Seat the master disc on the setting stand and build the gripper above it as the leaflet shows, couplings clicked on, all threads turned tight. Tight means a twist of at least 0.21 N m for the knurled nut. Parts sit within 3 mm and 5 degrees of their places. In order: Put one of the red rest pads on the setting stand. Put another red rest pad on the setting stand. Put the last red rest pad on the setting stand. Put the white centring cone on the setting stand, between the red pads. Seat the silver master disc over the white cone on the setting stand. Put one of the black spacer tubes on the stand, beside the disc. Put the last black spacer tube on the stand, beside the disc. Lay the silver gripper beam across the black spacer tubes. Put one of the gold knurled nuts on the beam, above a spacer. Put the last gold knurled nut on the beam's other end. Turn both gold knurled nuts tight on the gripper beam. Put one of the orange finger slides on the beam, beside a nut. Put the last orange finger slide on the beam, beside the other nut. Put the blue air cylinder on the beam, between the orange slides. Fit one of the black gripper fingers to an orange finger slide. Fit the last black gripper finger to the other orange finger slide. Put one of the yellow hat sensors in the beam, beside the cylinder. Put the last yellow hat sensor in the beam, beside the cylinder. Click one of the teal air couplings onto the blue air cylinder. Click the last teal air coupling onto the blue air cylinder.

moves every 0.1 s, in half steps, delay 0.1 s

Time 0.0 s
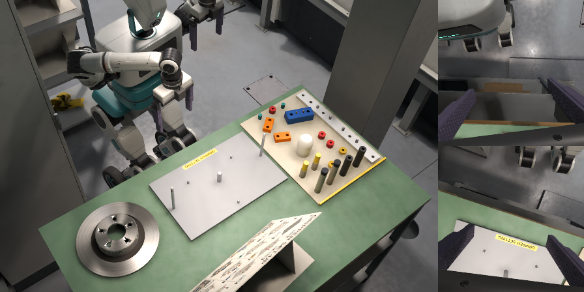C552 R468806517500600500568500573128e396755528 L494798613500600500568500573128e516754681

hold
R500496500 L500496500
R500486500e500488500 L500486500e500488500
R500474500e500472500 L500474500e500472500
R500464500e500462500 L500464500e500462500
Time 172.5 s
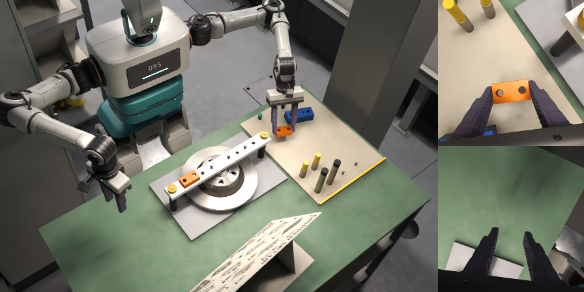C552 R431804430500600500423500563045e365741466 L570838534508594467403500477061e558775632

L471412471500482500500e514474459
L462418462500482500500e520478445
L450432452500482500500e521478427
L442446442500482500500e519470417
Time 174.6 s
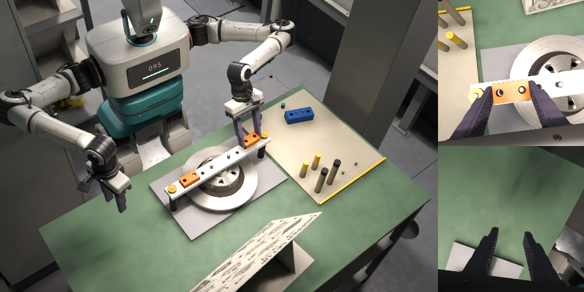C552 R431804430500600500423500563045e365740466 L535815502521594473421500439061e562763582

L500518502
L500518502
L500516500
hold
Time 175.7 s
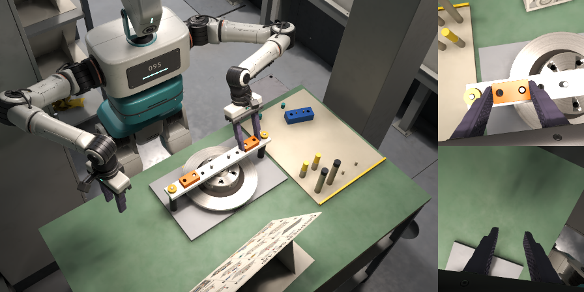C552 R431804430500600500423500563045e365740466 L535820502521594473421500439061e562765583

hold
hold
L500488500
L500468500
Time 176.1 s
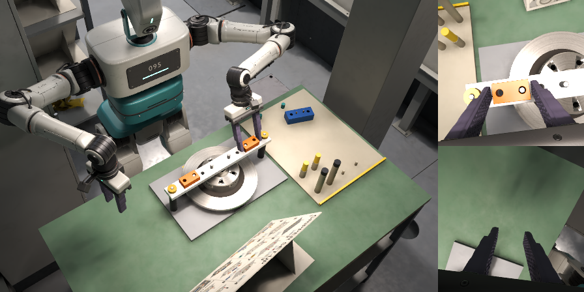C552 R431804430500600500423500563045e365740466 L535820502521594473421500439070e562765583

L502458504500502500500
L510464512500504500500
L527478529500506500500
L548492552500510500500
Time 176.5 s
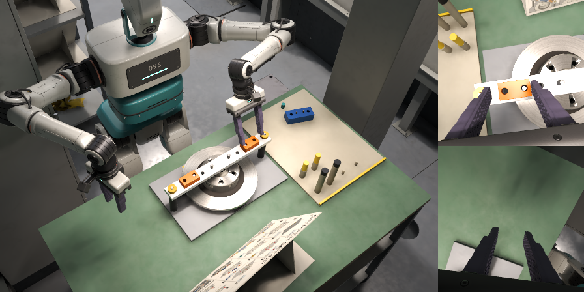C552 R431804430500600500423500563045e365740466 L536812504521594472419500441070e562762584

L565504571500512500500
L569510579500512502500e503522616
L569512579500510500540e493518614
L569514577500510500540
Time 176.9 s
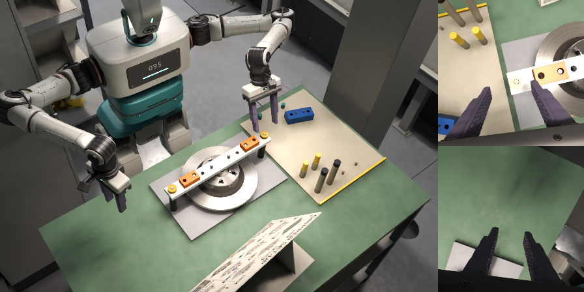C552 R431804430500600500423500563045e365740466 L550813519517594470414499448070e564766605

L571514577502512500540
L571514579502512500540
L571512579500512500537
L571512579500512500500
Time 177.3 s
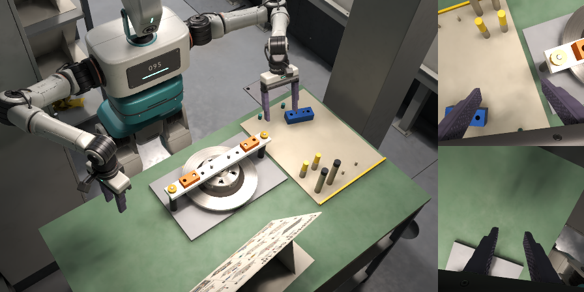C552 R431804430500600500423500563045e365740466 L566816536515594469410499456110e559771628

L569516579502510500500
L569520577502512498500
L563536571502514498500
L557556562500514498500
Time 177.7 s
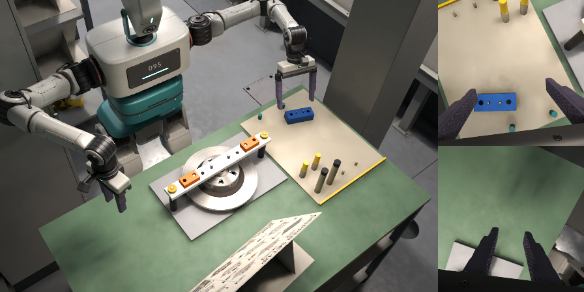C552 R431804430500600500423500563045e365740466 L582820553512594468406500465122e551774643

L542566546500512500500
L523566525500510500500e489506514
L508548510e494506506
L500520502e498504502
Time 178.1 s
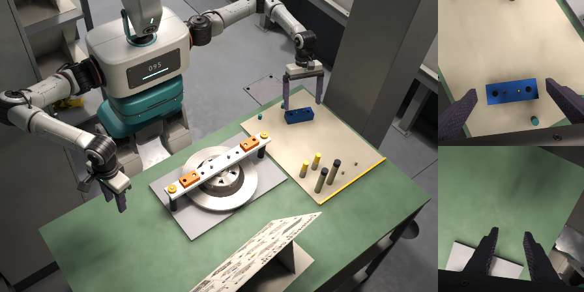C552 R431804430500600500423500563045e365740466 L589834562508594467404499473122e547775649

L500504500
L500500500
hold
L500510500
L500526500
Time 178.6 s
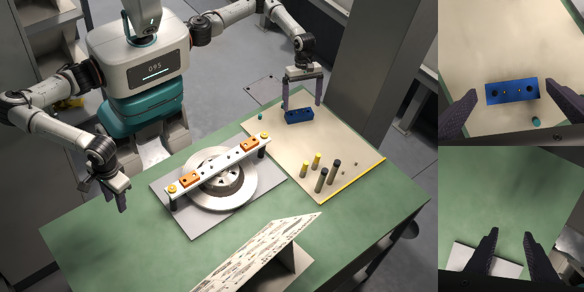C552 R431804430500600500423500563045e365740466 L589835562509594467404500473122e546775650

L500540500
L500546500
L500542500
L500534500
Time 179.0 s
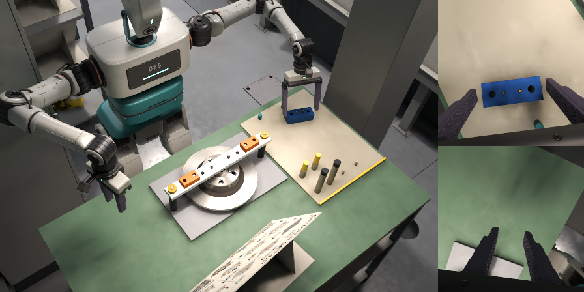C552 R431804430500600500423500563045e365740466 L589843562509594467404500473122e546775650

L500520500
L500508500
hold
hold
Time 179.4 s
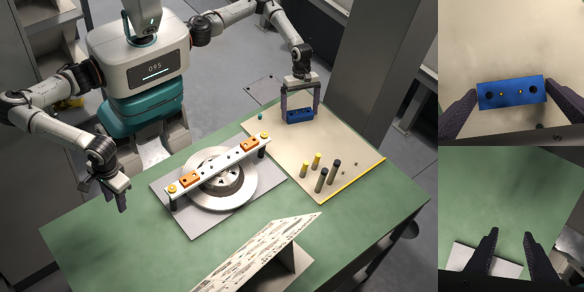C552 R431804430500600500423500563045e365740466 L589848562509594467404500473122e547775649

L500500500500500500460
L500500500500500500460
L500500500500500500460
L500500500500500500460
L500500500500500500490
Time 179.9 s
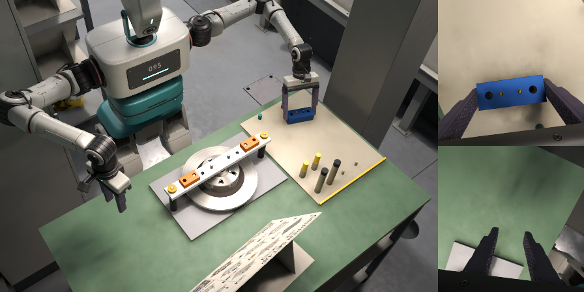C552 R431804430500600500423500563045e365740466 L589848562509594467404500473109e547775649

L500500500500500500490
L500490500500500500490
L500474500
L498450496500498500500
L494426492500494500500
L485412485500492498500
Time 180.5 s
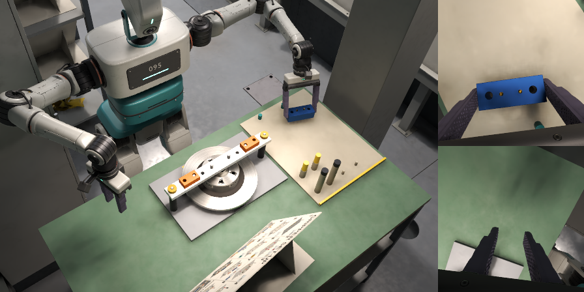C552 R431804430500600500423500563045e365740466 L589843562509594467404500472109e547775650

L475410473500492500500
L462416460500492500500
L452424450500492500500
L444436442500492500500
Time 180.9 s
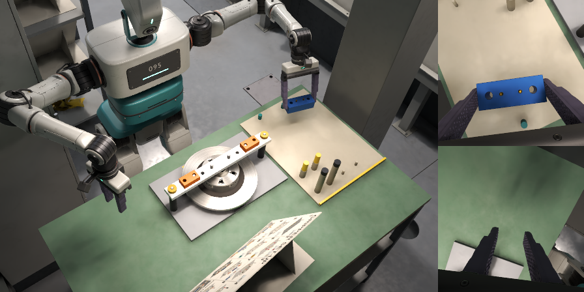C552 R431804430500600500423500563045e365740466 L584824556512594468406500466109e549775647

L437450437500490500500e534488447
L433462431498492500500e534480441
Re498494500 L431472429498492500500e533478435
L429478429500492502500e531478427
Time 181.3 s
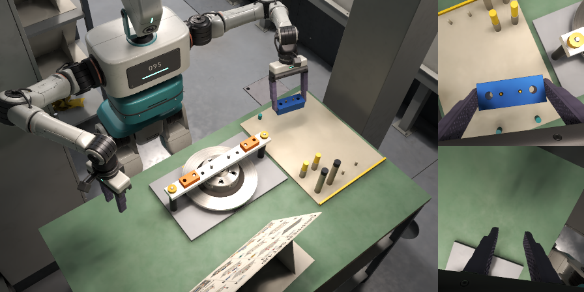C552 R431804430500600500423500563045e365739466 L570813543514594469408501460109e556772635

L429482429500494500500
L427484427500494500500
L427486427498494500500
L427488427498494502500
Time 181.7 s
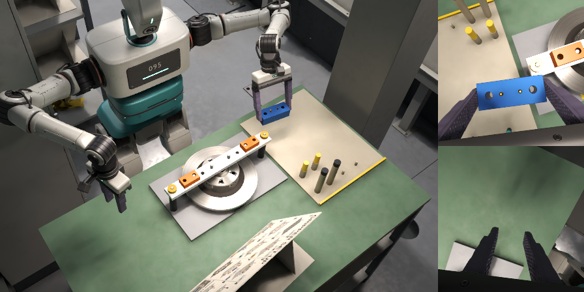C552 R431804430500600500423500563045e365740466 L554809527516594470411501455109e562767616

L427488427498492502500
L427486427500492500500e496468396
L429484427500494500500e486464397
L427486427498494500500
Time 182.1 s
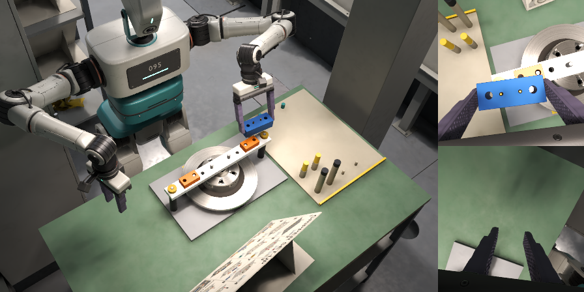C552 R431804430500600500423500563045e365740466 L538807511517594471414500449109e563761594

L427486429498494500500
L427488429498494500500
L429488427498494500500
L435502435498492500500
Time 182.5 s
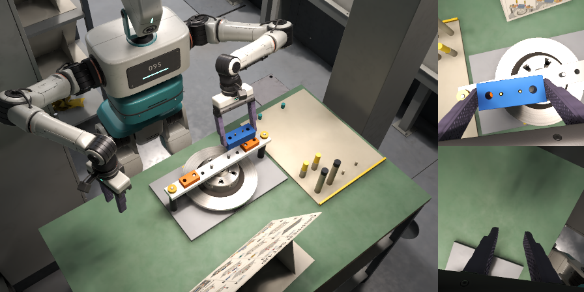C552 R431804430500600500423500563045e365739466 L522804495519594472416500445109e556755571

L444524444498492500500
L462538462498494500500
L483536483
L496522498
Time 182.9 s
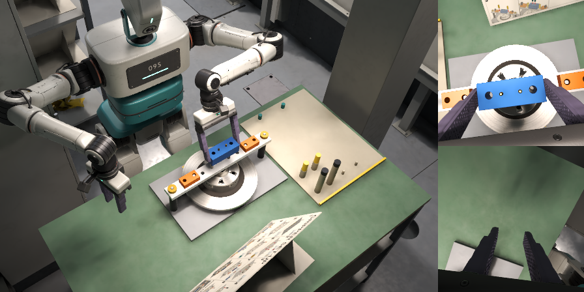C552 R431804429500600500423500563045e365739466 L510808483521594473420501440109e547755555

L500508502
L500500502500498500500
hold
L500498500
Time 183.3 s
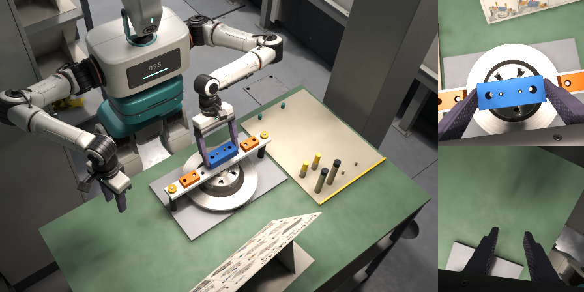C552 R431804430500600500423500563045e365739466 L509812483521594472420500440109e548757555

L500500500
L500504500
L498508500
L500512500
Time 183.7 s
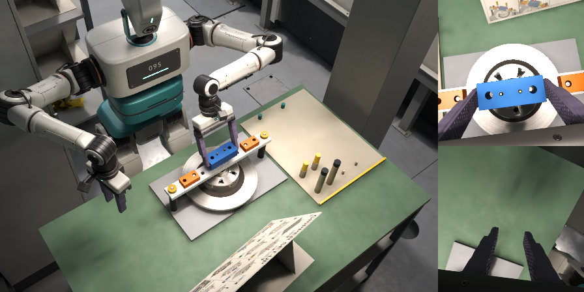C552 R431804430500600500423500563045e365740466 L509812483521594473420500439109e547757555

L500514502
L500516502
L500516500
L500516500
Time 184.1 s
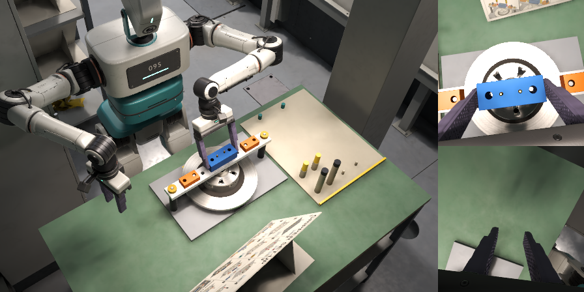C552 R431804430500600500423500563045e365740466 L509816483521594473420500439109e548759555

L500510500
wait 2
L500504500502500500510
L500504500502500500508
hold
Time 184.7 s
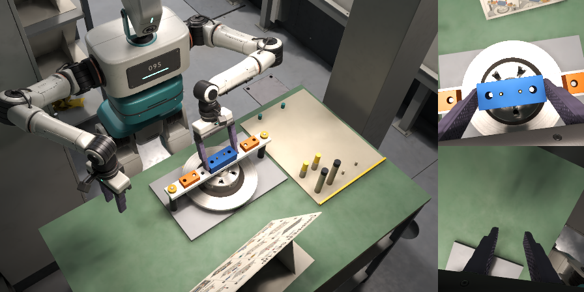C552 R431804430500600500423500563045e365739466 L509818483521594473421500439109e548760554

hold
hold
hold
L500494502
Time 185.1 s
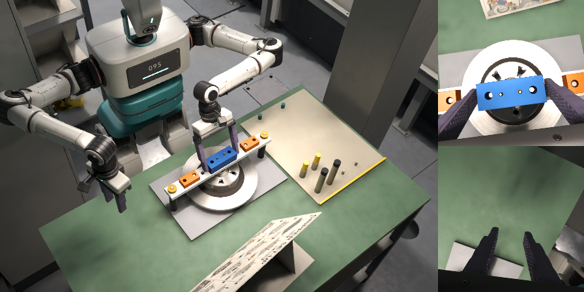C552 R431804430500600500423500563045e365740466 L509818482521594473420500439117e548760554

L500472500
L500452500
L500450500e494470504
L506460500498504500500
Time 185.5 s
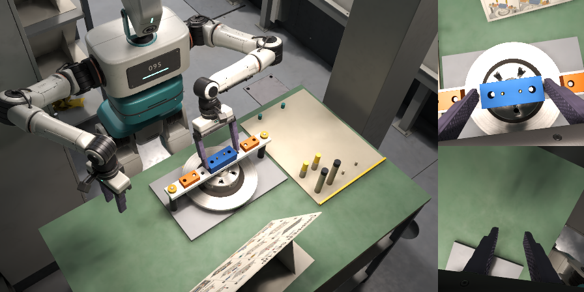C552 R431804430500600500423500563045e365740466 L509813483521594473420500439117e547757554

L528470497496510498500
L554478494492518498500
L580488493490524496500
L596500492490524496460
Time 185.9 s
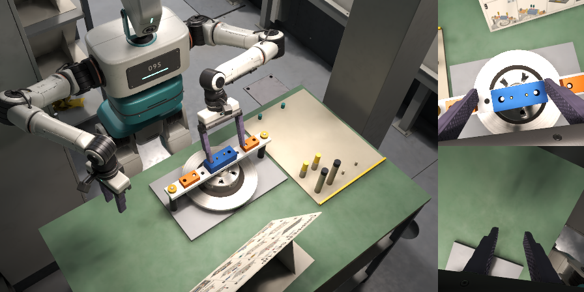C552 R431804430500600500423500563045e365740466 L515806482519593469416499446117e550755560

L602504490490524498460
L602504490488526499460
L602504492488526497500
L602504492488524497460
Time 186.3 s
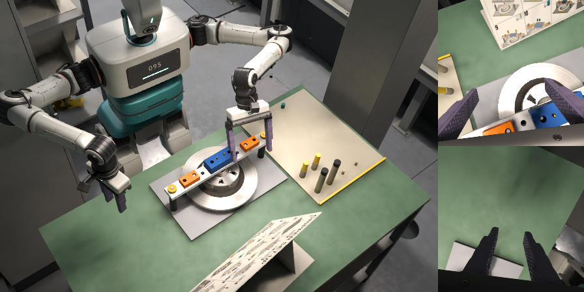C552 R431804430500600500423500563045e365740466 L537806480513590458407497463114e559761575

L600506492490524496460
L600506492490524496462
L602502492488526497500
L602504492488526497500
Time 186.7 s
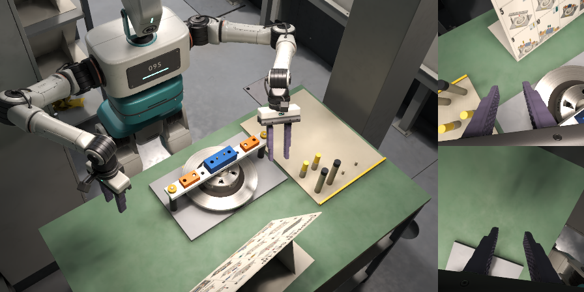C552 R431804430500600500423500563045e365740466 L559807478506586449402496481035e563767585

L600504492488524495500
L598504492490524494500
L598506492490526496500
L594510492488526497500
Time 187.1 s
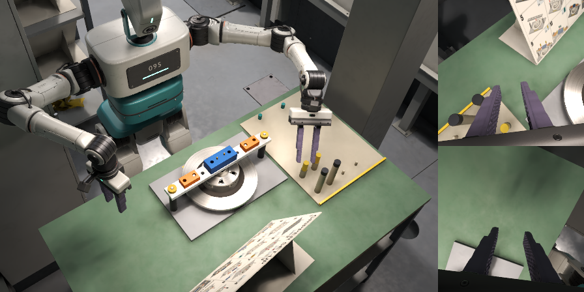C552 R431804430500600500423500563045e365740466 L581808476498581442400498501036e563772585

L570518495490520496500
L542524496492514496500
L520516497496508496500
hold
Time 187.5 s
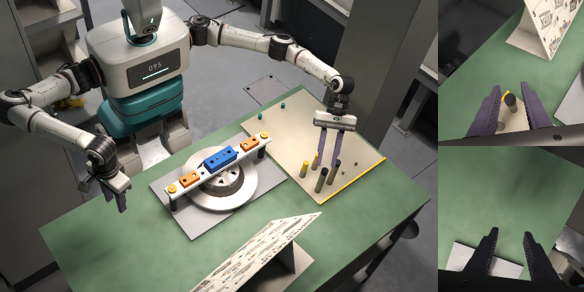C552 R431804430500600500423500563045e365740466 L596811474488577437401499517036e561774577

L500500500
L500500500500500500500
hold
hold
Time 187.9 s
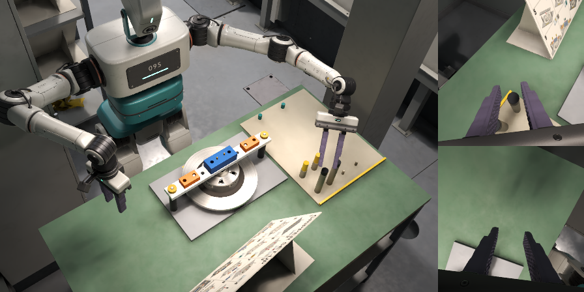C552 R431804430500600500423500563045e365740466 L597812474488577437402500518036e561775577

L500520502
L500540502
L500544502
L500532500
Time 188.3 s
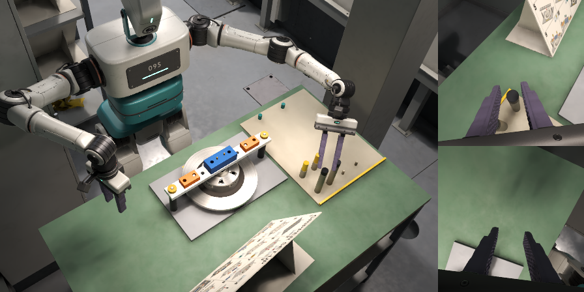C552 R431804430500600500423500563045e365740466 L597817475488577437402500518036e561777577

L500516500
hold
L500500500
L500500500500500500464
hold
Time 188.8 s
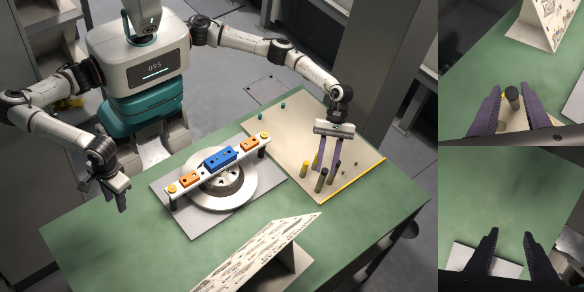C552 R431804430500600500423500563045e365740466 L597821475488576437402500518036e561779578

hold
hold
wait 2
L500496500
L500472500
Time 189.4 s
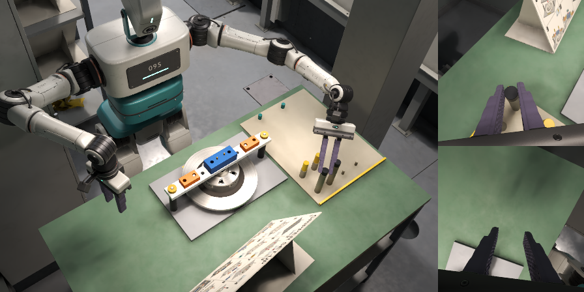C552 R431804430500600500423500563045e365740466 L597821475488577437402500518023e561779578

L500444500
L498424500
L498416500
L500412500
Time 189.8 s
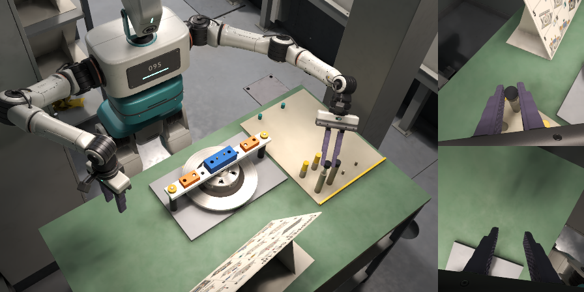C552 R431804430500600500423500563045e365740466 L597808475488577437402500518023e561774577

L500416500
L500432498
L496448498
L480460497
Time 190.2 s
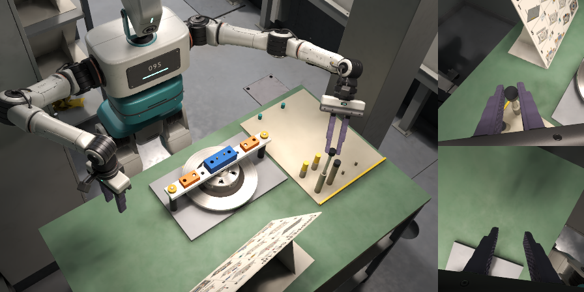C552 R431804430500600500423500563045e365740466 L597792475488577437402500518023e559765572

L460468496
L432478491e514496537
L407486486e514500539
L397490486
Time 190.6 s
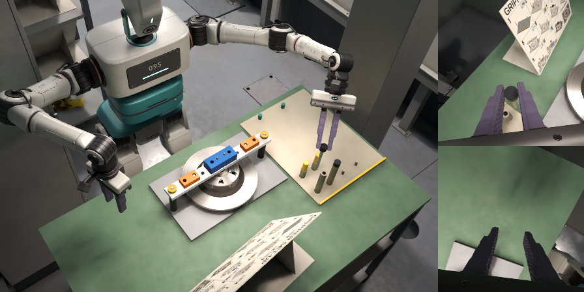C552 R431804430500600500423500563045e365739466 L583786473489577437402501518023e560763578

L395492486
L395492486
L397492486
L395492486
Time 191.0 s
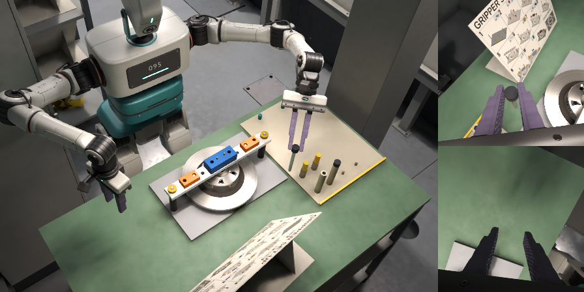C552 R431804430500600500423500563045e365739466 L563784470489577437402501518023e561763581

L395492486
L397494486
L397494484
L395492484
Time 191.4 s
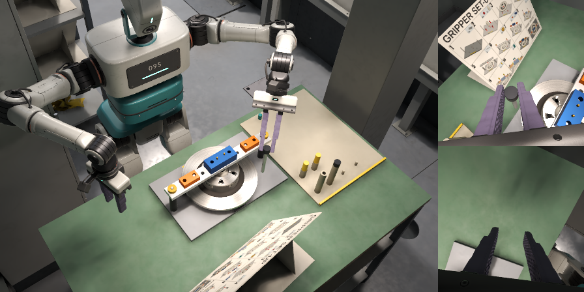C552 R431804430500600500423500563045e365739466 L540783467489577437402500518023e560761579

L395492486
L397492486e480474463
L397492486e476472459
L397492486e472474455
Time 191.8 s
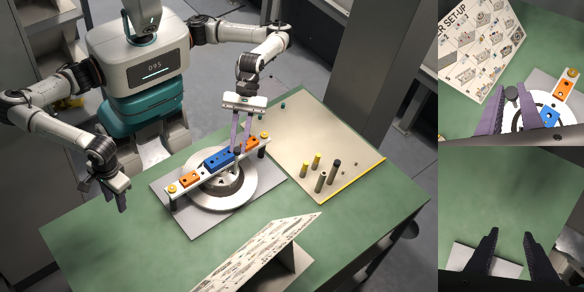C552 R431804430500600500423500563045e365739466 L517781464489577437402500518023e557757571

L395492486e468474453
L397492486
L397494486
L405502486
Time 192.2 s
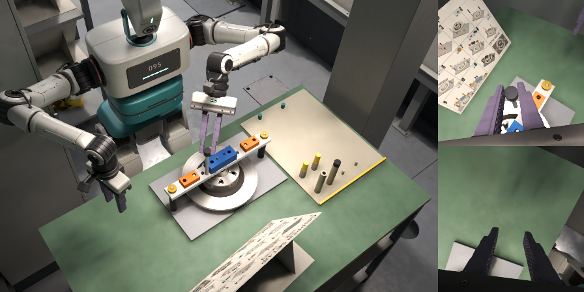C552 R431804430500600500423500563045e365740466 L494780461489577437402500518023e550751561

L417508489
L448516494
L478520499
L496514500
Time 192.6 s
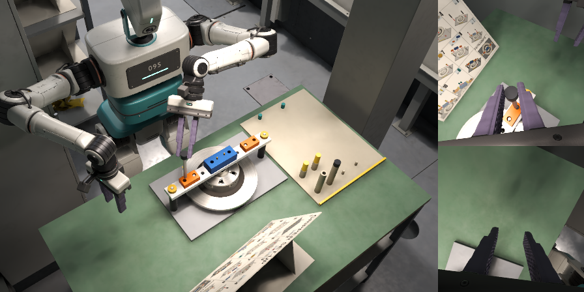C552 R430804430500600500423500563045e365740466 L480783459489577437402501518023e542747552

L500504500
hold
hold
L500504500
L500510500
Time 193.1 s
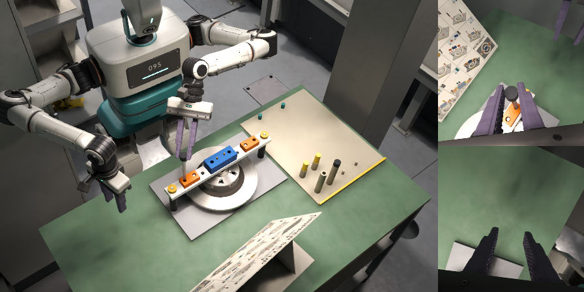C552 R431804430500600500423500563045e365740466 L479784459488577437402500518023e542748552

L500516500
L500518500
L500522500
L500524500
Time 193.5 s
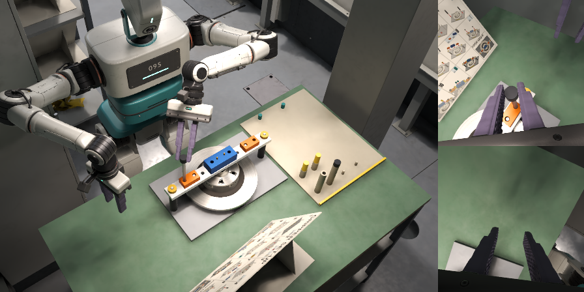C552 R431804430500600500423500563045e365740466 L479787459488577437402500518023e542750551

L500524500
L500522500
L500514502
hold
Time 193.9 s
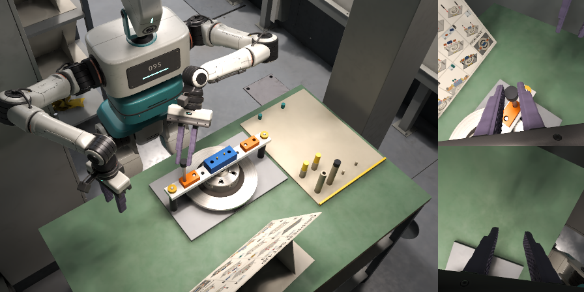C552 R431804430500600500423500563045e365740466 L479792459488576437402500518023e543752551

L500500500
hold
L500496500
L500480500
L500464500
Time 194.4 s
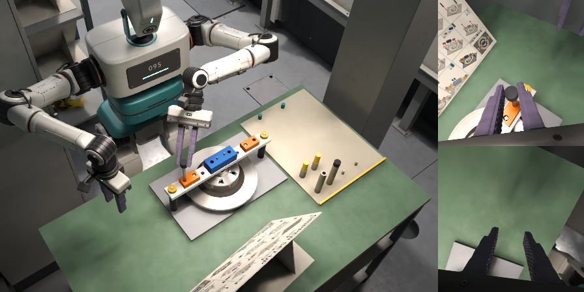C552 R431804430500600500423500563045e365740466 L479793459488577437402500518023e543753551

L500458500
L500460500
L500474500
hold
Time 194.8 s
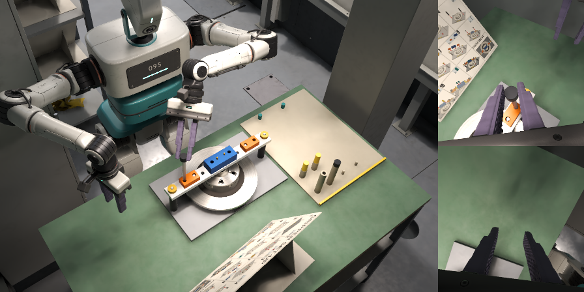C552 R431804430500600500423500563045e365740466 L479784459488577437402500518023e542749551

hold
hold
L500498502504500500500
L500498502508500500500
L498496502508500500500
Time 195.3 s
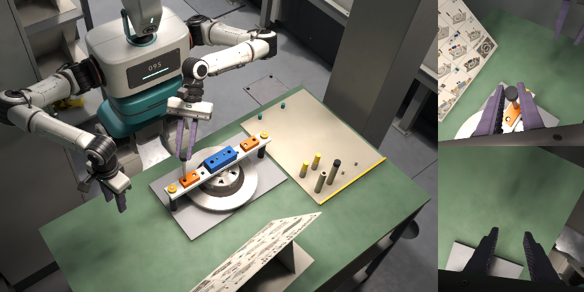C552 R431804430500600500423500563045e365740466 L479784459488577438402500518023e541749551

L498498502508500498500
L502496502508500498500
L500498502508500498500
L500496500508500500500
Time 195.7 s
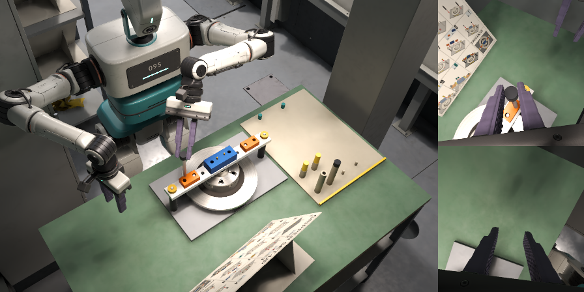C552 R431804430500600500423500563045e365740466 L479783460489581443402500518023e539747549

L500498502508500500500
L500498502506500498500
L500502502506500498500
L500510500
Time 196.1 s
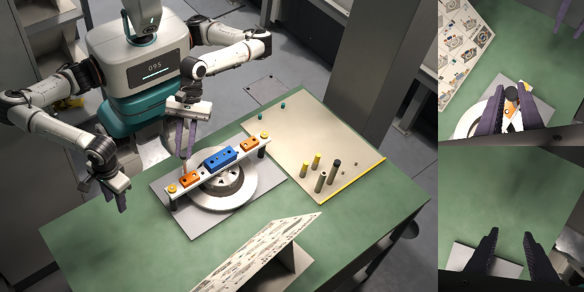C552 R431804430500600500423500563045e365740466 L479783460490585448402500518023e536746547

L500518500
L502522500
L500522500
L500524500
